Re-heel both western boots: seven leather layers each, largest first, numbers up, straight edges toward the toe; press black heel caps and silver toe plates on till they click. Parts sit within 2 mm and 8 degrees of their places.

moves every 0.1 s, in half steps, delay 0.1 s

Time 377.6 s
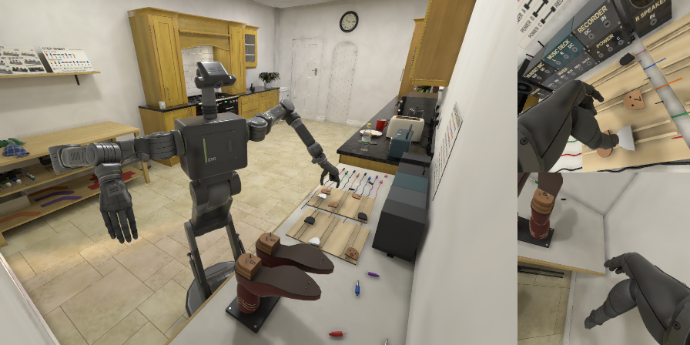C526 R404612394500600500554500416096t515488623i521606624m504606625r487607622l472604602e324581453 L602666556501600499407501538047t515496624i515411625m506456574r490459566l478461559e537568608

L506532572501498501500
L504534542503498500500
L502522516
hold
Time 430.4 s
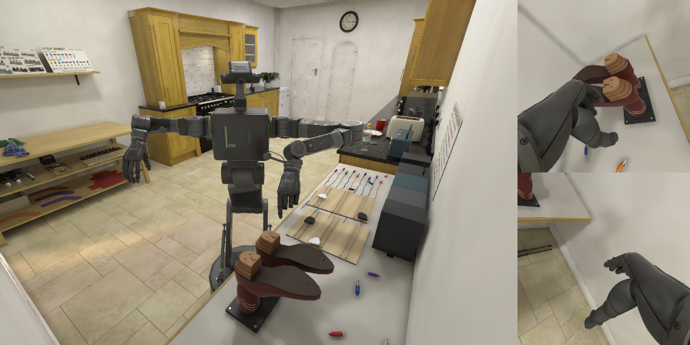C526 R375612481500600500497500400096t515488623i521606624m504606625r487607622l472604602e343582575 L523626434496600491531510595042t515492624i515414626m506457574r490460566l479461559e599573498

L555556584503568494500
L555556582503568494500
L552556579503566494500
L552556577501564496500
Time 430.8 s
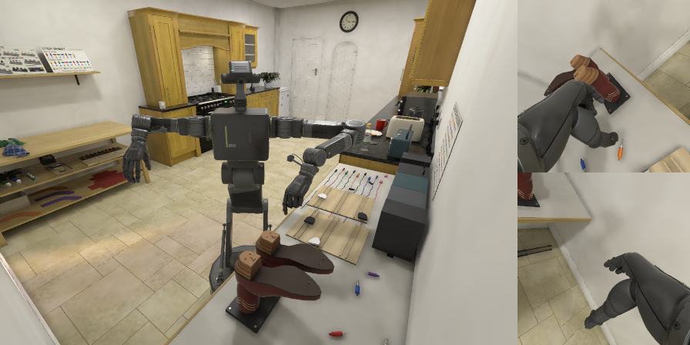C526 R375612481500600500497500400096t515488623i521606624m504606625r487607622l472604602e343582574 L536638454497600494576506564042t515492624i515414626m506457574r490460566l479461560e612579524

L552556577503566496500
L554556580503566496500
L554558582503568496500
L555560584503570496500
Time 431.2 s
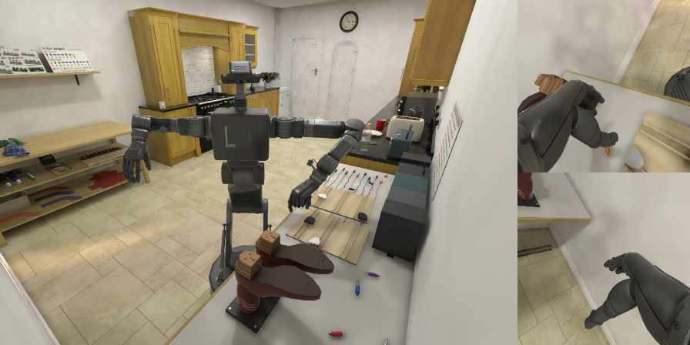C526 R375612481500600500497500400096t515488623i521606624m504606625r487607622l472604602e343582574 L545648469498600495596503529042t515492624i515414626m506457574r490460566l479461560e614581534

L555560584505570497500
L554558582505568497500
L554558582505568497500
L552556579505566497500
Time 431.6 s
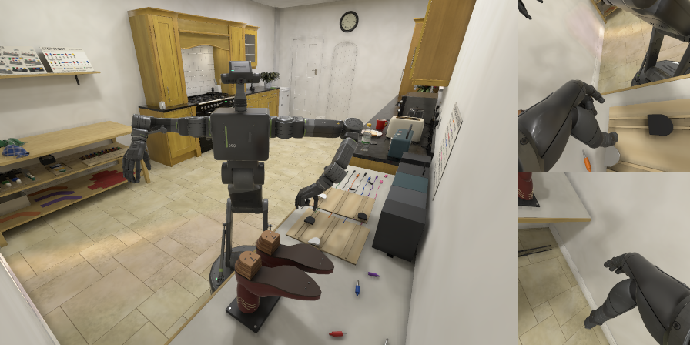C526 R375612481500600500497500400096t515488623i521606624m504606625r487607622l472604602e343582574 L556660487498600498598501479042t515492624i515414626m506457574r490460566l479461560e615581539

L547554571505558497500
L534550550502542498500
L522544528502526498500
L510528512502512498500
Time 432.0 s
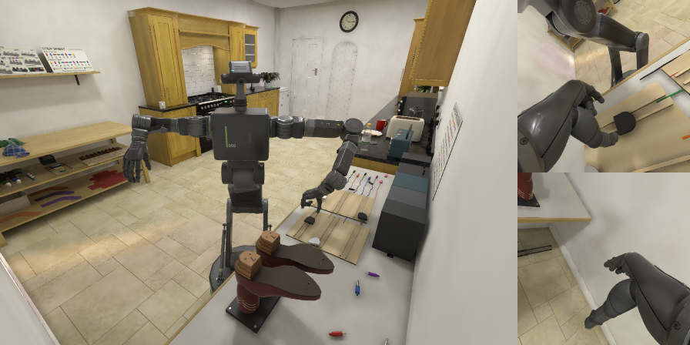C526 R375612481500600500497500400096t515488623i521606624m504606625r487607622l472604602e343582574 L564671500499600499584501446042t515492624i515414626m506457574r490460566l479461560e615582540

hold
L500502500
hold
hold
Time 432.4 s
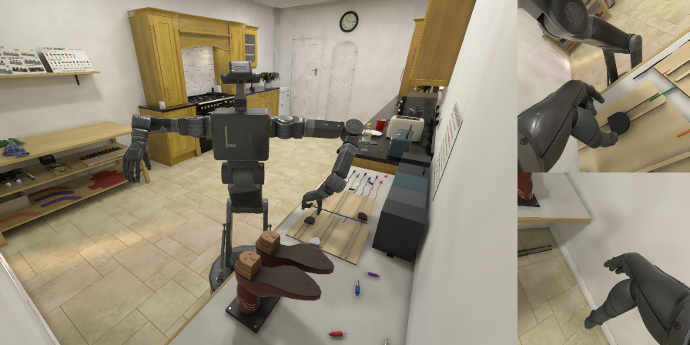C526 R375612481500600500497500400096t515488623i521606624m504606625r487607622l472604602e343582574 L565674501500600500582500443042t515492624i515414626m506457574r490460566l479461560e614583538

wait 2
L499500494
hold
L499500494
hold
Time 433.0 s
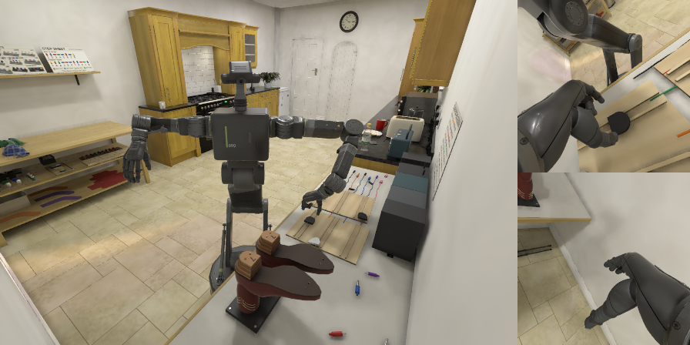C526 R375612481500600500497500400096t515488623i521606624m504606625r487607622l472604602e343582574 L565674501500600500582500443042t515492624i515414626m506457574r490460566l479461560e614583538

L498500498
hold
L500506498t500497500i500503500
L503524496m500500499r500500499
L503542494t501500500i500499500m500499500r499500500
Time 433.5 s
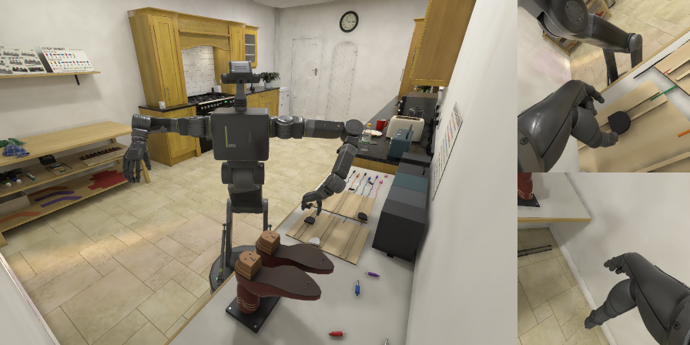C526 R375612481500600500497500400096t515488623i521606624m504606625r487607622l472604602e343582574 L565675501500600500582500443041t515492624i515415626m506457574r490460566l479461560e614583537

L503548494t501500500i500500499r499500500e496510465
L503544496t500495500i500505500m500500499r500500499l500500499e493508466
L501532496500500502500t500498500i500502500m500501500r501500500l501500500e494506473
L500522498t500496500i500504500
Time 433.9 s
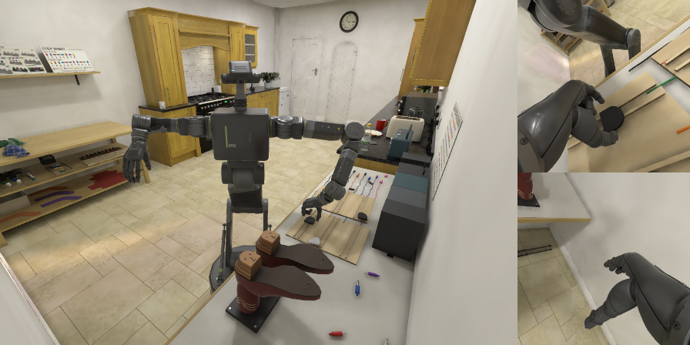C526 R375612481500600500497500400096t515488623i521606624m504606625r487607622l472604602e343582574 L565684500500600501582501443038t515490624i515417625m506456574r490460566l478461560e613585531

L500510498t500501500i500499500m500500501r500500501
Li500499500
hold
hold
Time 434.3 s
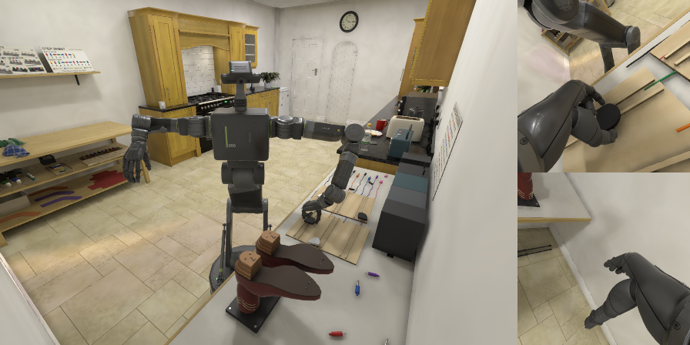C526 R375612481500600500497500400096t515488623i521606624m504606625r487607622l472604602e343582574 L565687500499600500582501443036t515489624i515418625m506456575r490460566l479461560e613585529

Lt500499500i500501500
Lt500493500i500507500
Lt500488500i500512500
Lt500499500i500502500
Lt500496499i500504499m500500498r500500499l500500499
Lt500491498i501509498m500500497r500500497l500500497
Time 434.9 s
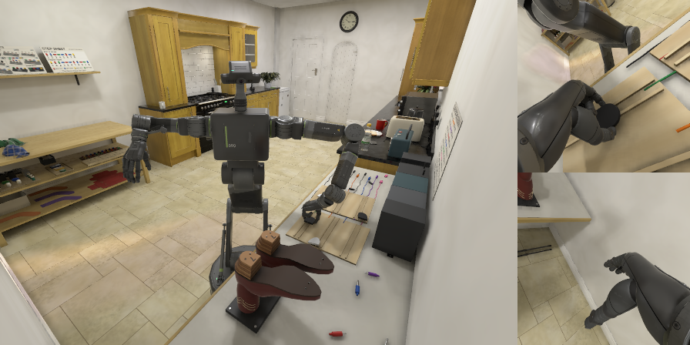C526 R375612481500600500497500400096t515488623i521606624m504606625r487607622l472604602e343582574 L565687500499600500582501443028t515483625i515424626m506456575r490460566l479461560e613585529

Lm500500497
L499484496t500490499i501510499m500500497r500500497l501500497
L495462493500498500500t501490499m500500497r500500497l501499497
L482442471500486500500m500500497r500500497
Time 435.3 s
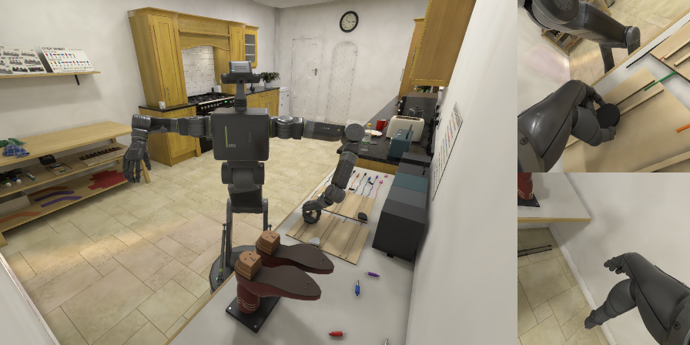C526 R375612481500600500497500400096t515488623i521606624m504606625r487607622l472604602e343582574 L565686500499600501582501443027t515482624i515425625m506456571r490460563l479461557e613585529

L467432444500472500500m500500497r500500497l500500498
L452424419500462500500m500500497r500500497l500500498
L444422408502456500500
L441422401502452500500m500500497r500499498l500499498
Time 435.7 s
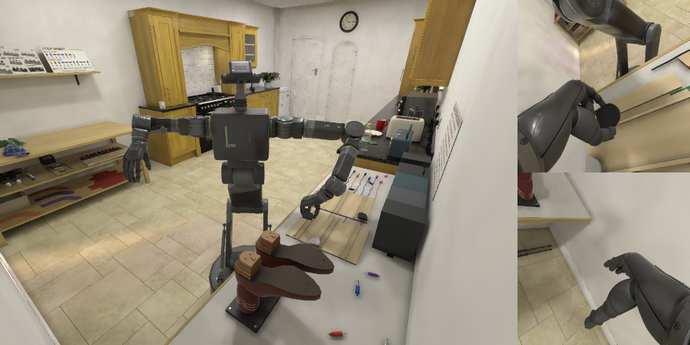C526 R375612481500600500497500400096t515488623i521606624m504606625r487607622l472604602e343582574 L559672490499600500591501458026t515482624i515425625m506456567r490460560l479461554e613583531

L441422401500452500500
L443422404500454500500
L443422404500452500500m500499498r499499499l500499499e488480449
L443424405500452500500e482474448
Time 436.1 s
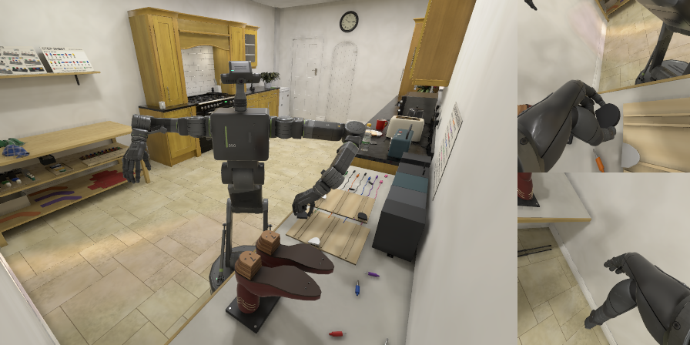C526 R375612481500600500497500400096t515488623i521606624m504606625r487607622l472604602e343582574 L547656470499600500600501491026t515482624i515425625m506456564r490459558l479460552e611581523

L443422404498452500500e478472446
L443422403498452500500r500499499l500499499e475472443
L443420402498452502500e468466438
L441422403500452502500e460456435
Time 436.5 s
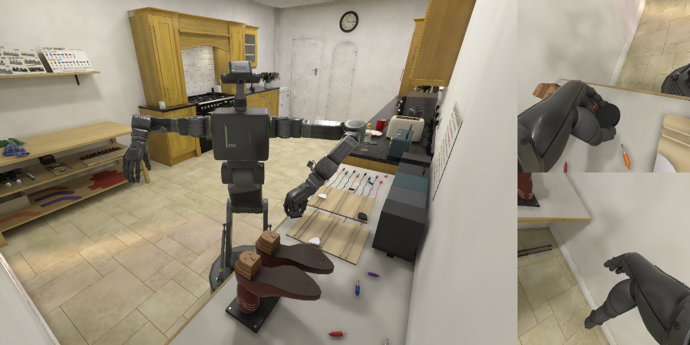C526 R375612481500600500497500400096t515488623i521606624m504606625r487607622l472604602e343581574 L535640450500600500597500525027t515482624i515425625m506455563r490459557l478459551e607576511

L443424405500452500500
L440438399498450500500
L436458394498446500500
L436482394500446502500e419460424
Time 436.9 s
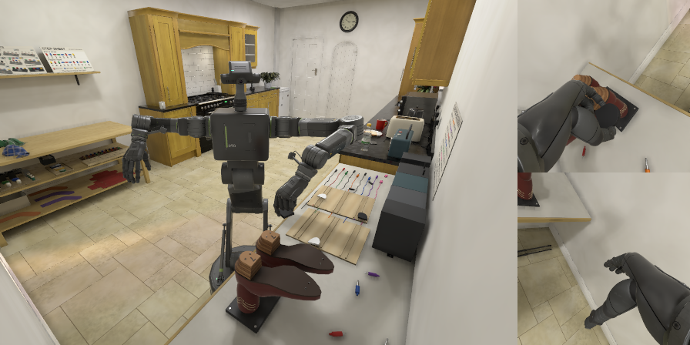C526 R375612481500600500497500400096t515488623i521606624m504606625r487607622l472604602e343582574 L523625429499600499582501557027t515482624i515425625m506455563r490458556l478458551e597566497

L441498401498450502500e416466432
L459518426498464500500e431482448
L478534460498480500500
L496532485498490500500
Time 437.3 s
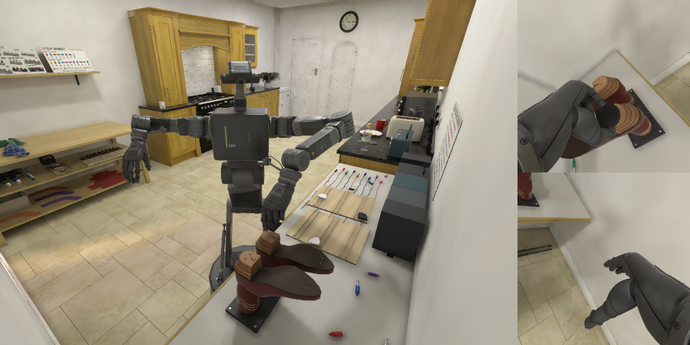C526 R375612480500600500497500400096t515488623i521606624m504606625r487607622l472604602e343582574 L510623409499600499558501581027t515482624i515425625m506455563r490458556l478458551e580560483

hold
hold
L504500503
hold
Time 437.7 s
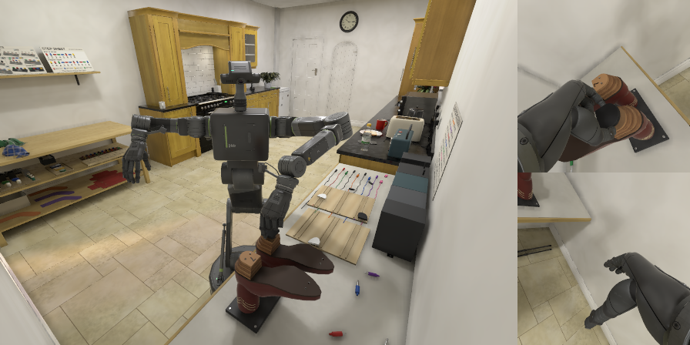C526 R375612480500600500497500400096t515488623i521606624m504606625r487607622l472604602e343582574 L509627407499600498555502584027t515482624i515425625m506455563r490458556l478458551e578561481

hold
L502500500
L504500503
hold
hold
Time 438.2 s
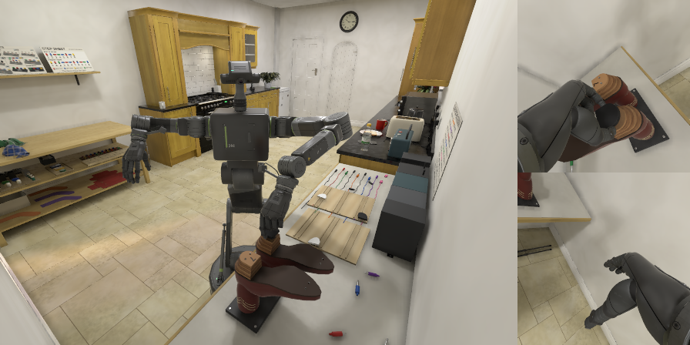C526 R375612480500600500497500400096t515488623i521606624m504606625r487607622l472604602e343582574 L509628407499600498555502584027t515482624i515425625m506455563r490458556l478458551e578561481

L504498503
hold
hold
L502500500
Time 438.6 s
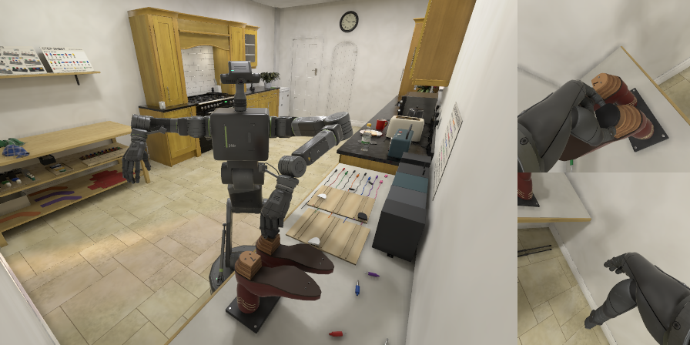C526 R375612480500600500497500400096t515488623i521606624m504606625r487607622l472604602e343582574 L509628407499600498555502584027t515482624i515425625m506455563r490458556l478458551e579561481

L502502500500500498500
L502506500
L502506500500502498500
L502506500
L502504500
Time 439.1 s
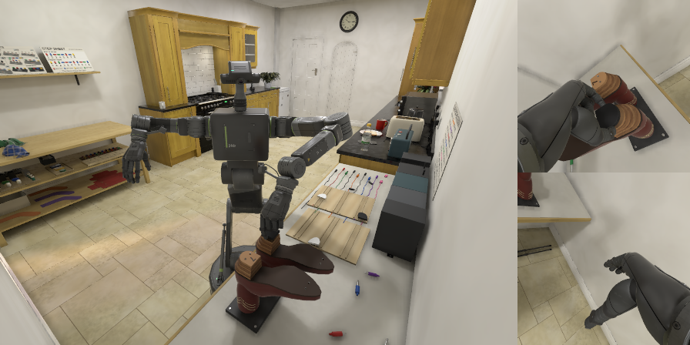C526 R375612480500600500497500400096t515488623i521606624m504606625r487607622l472604602e343582574 L509629407501600499555501583027t515482624i515425625m506455563r490458556l478458551e578561481

L502504500
L504504501
hold
L502500502
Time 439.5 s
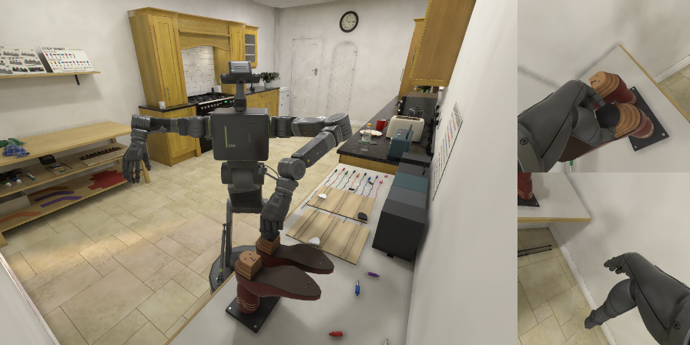C526 R375612480500600500497500400096t515488623i521606624m504606625r487607622l472604602e343582574 L510630407501600499556501583027t515482624i515425625m506455563r490458556l478458551e578562480

hold
hold
Li501511498r500499500
Lt501480496i503520495m500500501l501501501
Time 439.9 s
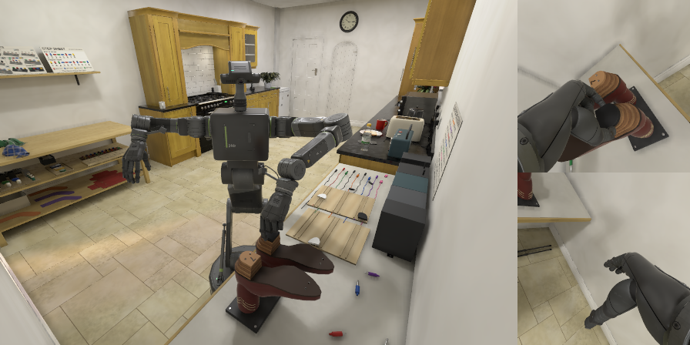C526 R375612480500600500497500400096t515488623i521606624m504606625r487607622l472604602e343582574 L509630407501600499556501583027t515482624i515425625m506455563r490458556l478458551e578562480

Lt502470492i504530491
L502500500t502469491i504530491l500500501
L502502500t503468491i504531491m500500499
L502504500i503531490
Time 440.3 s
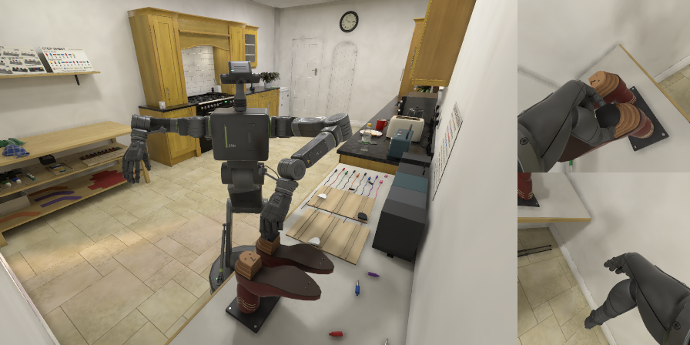C526 R375612480500600500497500400096t515488623i521606624m504606625r487607622l472604602e343582574 L509631407501600499556501583026t515481624i517426625m506455564r490457556l478458551e578562480

L502506502l500500499
L502508502
L504510501
L504512501
L504514501
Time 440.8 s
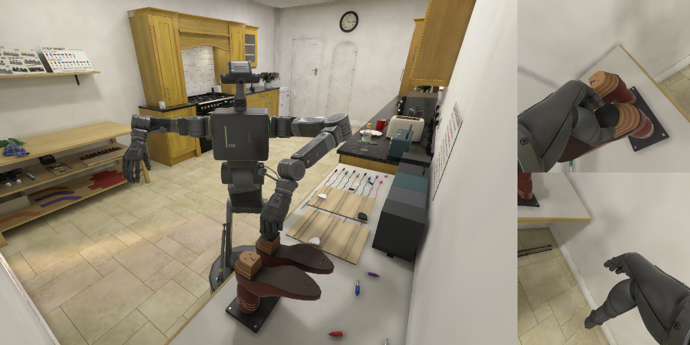C526 R375612481500600500497500400096t515488623i521606624m504606625r487607622l472604602e343582574 L509631407501600498556501583026t514481624i514426625m506455563r490457556l478458551e578563480

L504516501
L504518501
L504518501
L504520501
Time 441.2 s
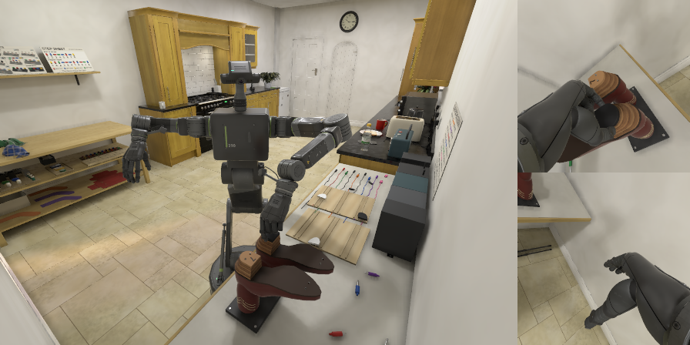C526 R375612481500600500497500400096t515488623i521606624m504606625r487607622l472604602e343582574 L509631407500600498556502583026t515481624i514426625m506455563r490457556l478458551e578563480

L504522501
L504524501
L503500496500500500500
L504500499
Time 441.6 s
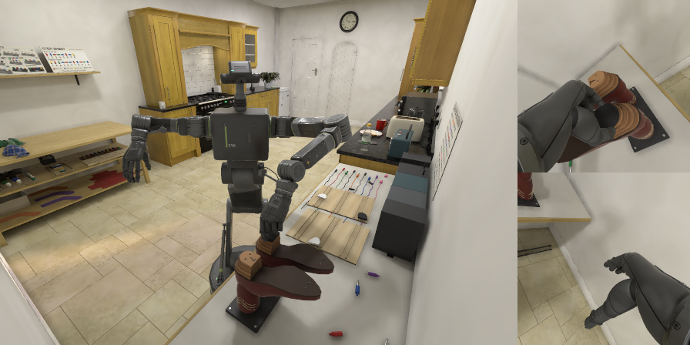C526 R375612481500600500497500400096t515488623i521606624m504606625r487607622l472604602e343582574 L509632407500600498556502583026t515482624i514426625m506455563r490457556l478458551e578563480

hold
hold
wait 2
L504504501502498500500t502473493i504524493
Lt501490499i502509499
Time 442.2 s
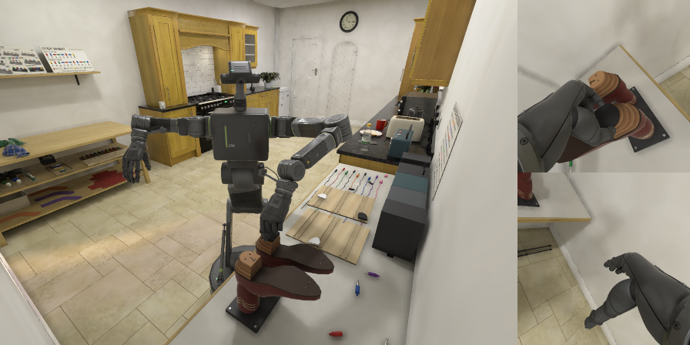C526 R375612481500600500497500400096t515488623i521606624m504606625r487607622l472604602e343582574 L509631407500600498556502583026t515482624i514426625m506455563r490457556l478458551e578563480

Lt500501500i500499500
L504498501t500501500
L506476503t500502500i499499500
L513452508t500502500i500499500
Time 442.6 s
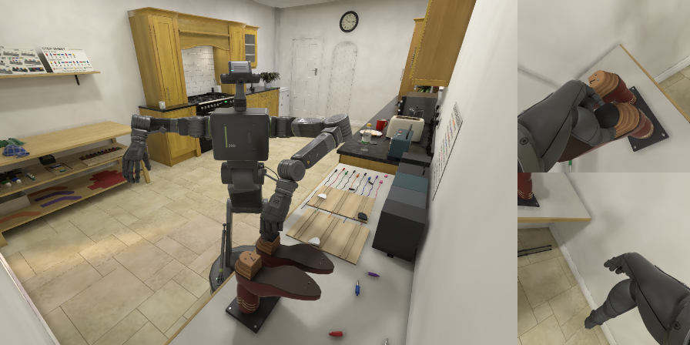C526 R375612480500600500497500400096t515488623i521606624m504606625r487607622l472604602e343582574 L509631407500600498555501583029t515483624i514423625m506455563r490457556l478458551e578563480

L543450533500498500500t500506500i500496500m500500501r500500501l500500501
L577468561t500508500i501492500m500501505r500501502l501501503e571484564
L601490579500496500500t500506500i501494500m500502507r500502506l501503504
L608504585502496500500t500503500m500502508r500501504l500501504
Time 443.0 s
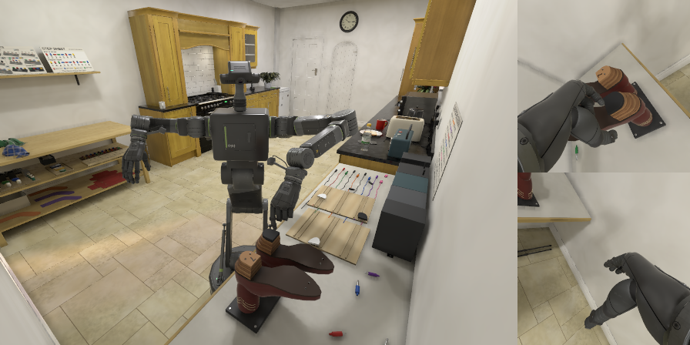C526 R375612480500600500497500400096t515488623i521606624m504606625r487607622l472604602e343582574 L520623415501600498554501584038t515490625i514418625m506456566r490458558l478459552e587560488

L606522584502496500500m500500506l500501503
L602538582502496500500i500499500m500499504r500500502
L601544579502496498500t500499500l501500502
L601546579504496499500m500500502r500500502
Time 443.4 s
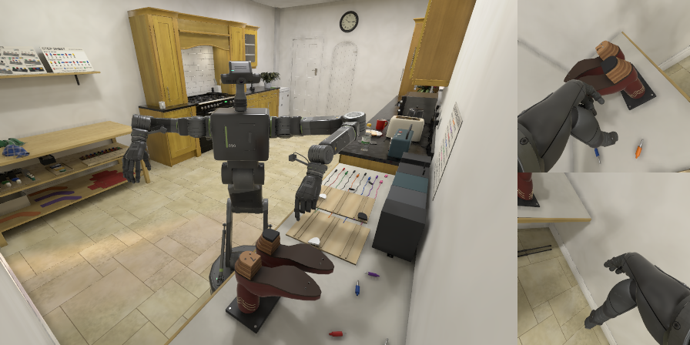C526 R375612481500600500497500400096t515488623i521606624m504606625r487607622l472604602e343582574 L542628433500600498551501586040t515491625i515416625m506457573r490459562l478461556e605566509

L600546581504496501500m500500501r500500502l501500502
L600546581502496500500r500500502l500500502
L601544579502496500500
L601544577502496498500r500501501l500500501
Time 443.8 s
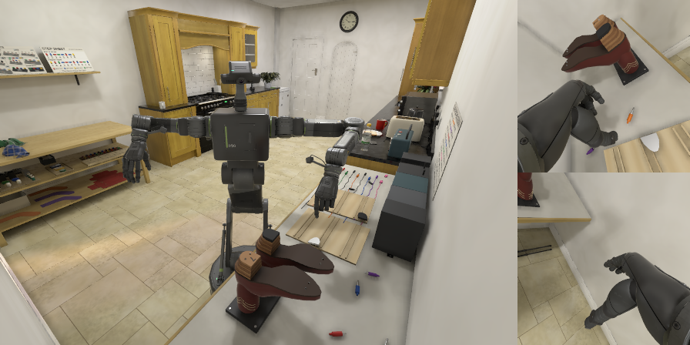C526 R375612481500600500497500400096t515488623i521606624m504606625r487607622l472604602e343582574 L563638450500600499549500587039t515491625i515416625m506457574r490459565l479461558e614578534

L601544577502496498500r500501501
L599544577502496500500
L599544577502496500500e479534604
L601546577502496498500e473536589
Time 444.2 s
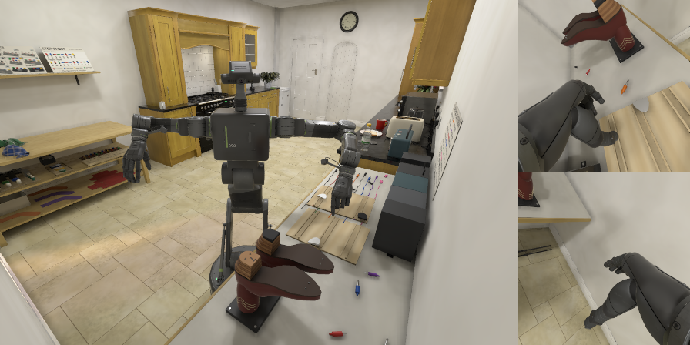C526 R375612481500600500497500400096t515488623i521606624m504606625r487607622l472604602e343582574 L585647467500600500546500589039t515491625i515416625m506457574r490460566l479461559e613588560

L599546577502496498500e471530580
L599546577502496498500e471526568
L599544577502496498500e473522556
L601544577502496500500e474524544
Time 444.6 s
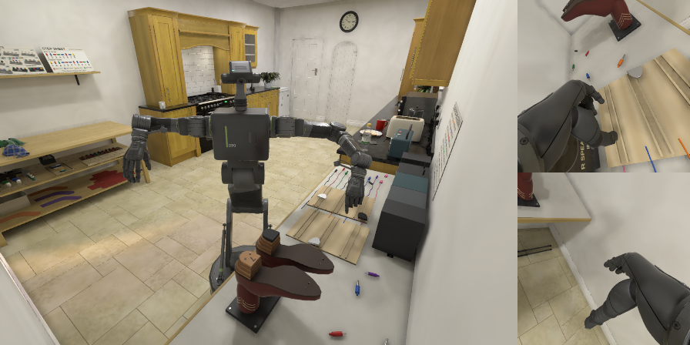C526 R375612481500600500497500400096t515488623i521606624m504606625r487607622l472604602e343582574 L606657484501600501543499590039t515491625i515416625m506457574r490460566l479461559e607594577

L601544577502496500500e476522537
L599544577502496498500e482522523
L590542569
L579540562502498498500
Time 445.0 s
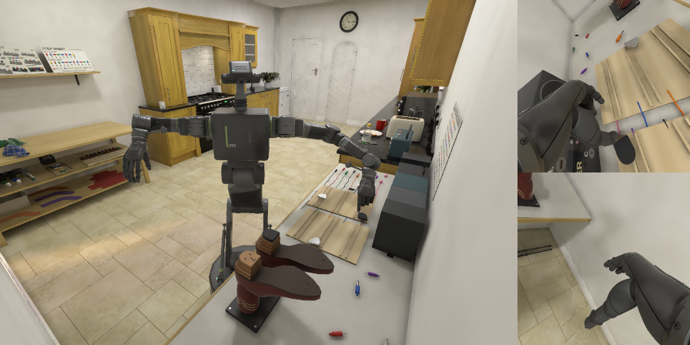C526 R375612481500600500497500400096t515488623i521606624m504606625r487607622l472604602e343582574 L629668503501600502540498592039t515491625i515416625m506457574r490460566l479461559e602601585

L556540544
L533538524500498500500
L515522509
L504506501
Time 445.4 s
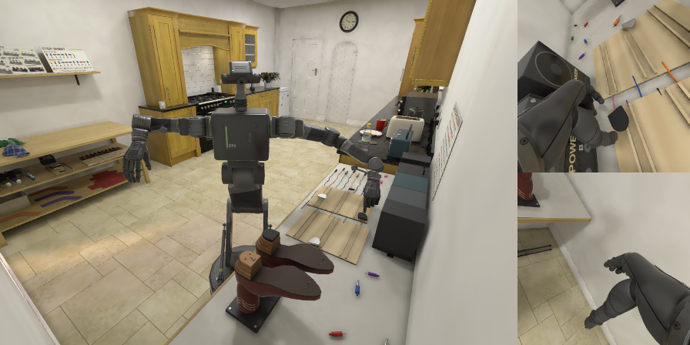C526 R375612481500600500497500400096t515488623i521606624m504606625r487607622l472604602e343582574 L637675509500600502539498592039t515491625i515416625m506457574r490460566l479461559e602604584

hold
hold
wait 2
L498498498
L497498495
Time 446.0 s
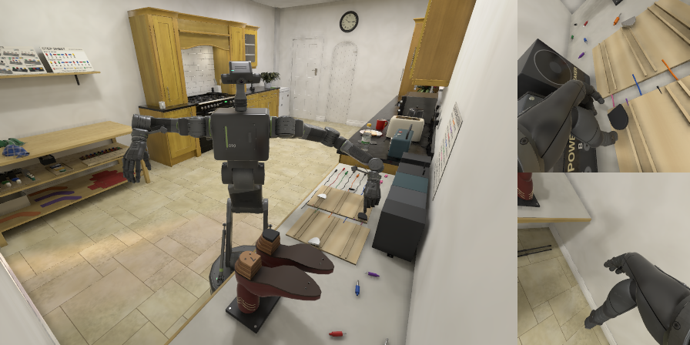C526 R375612481500600500497500400096t515488623i521606624m504606625r487607622l472604602e343582574 L638675510500600502539498592039t515491625i515416625m506457574r490460566l479461559e602604584

hold
hold
L498498498
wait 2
L498518498
